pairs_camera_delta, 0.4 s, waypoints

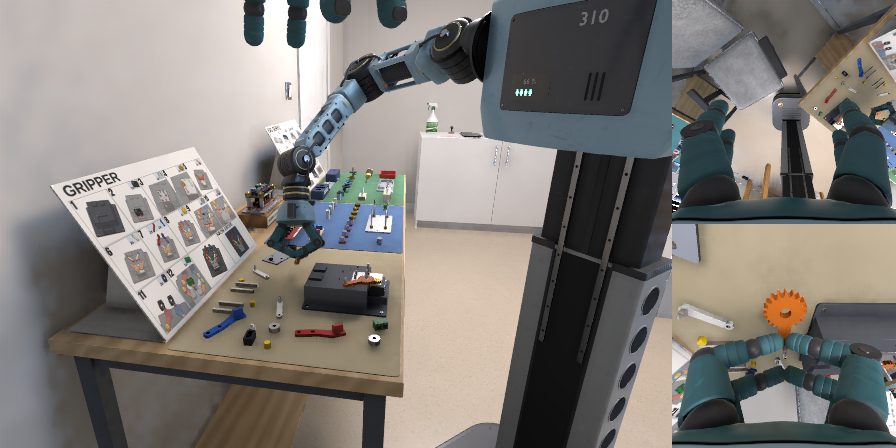R -87 83 839, 1 100 -8, 99 -2 -12, 1, tips 19 -8 109, 19 9 110, -19 7 108, -19 -6 108. L -17 -142 262, 0 94 33, -50 -29 82, 112, tips 19 66 131, 19 -66 131, -19 -66 131, -19 66 131. Base. Camera 401, 0 -94 -33

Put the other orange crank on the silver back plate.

R: position x=+20 y=-38 z=-18 rotation rx=+0.2 ry=-38.1 rz=-13.7 grip=-1 thumb thumb_x=+0 thumb_y=+3 thumb_z=-2 index index_x=+0 index_y=-7 index_z=-5 middle middle_x=+0 middle_y=-3 middle_z=-2 ring ring_x=+0 ring_y=+2 ring_z=-2 | L: position x=+0 y=+0 z=+0 rotation rx=+0.0 ry=+0.0 rz=+0.1 | base forward=+0 left=+0 turn_left=+0.0
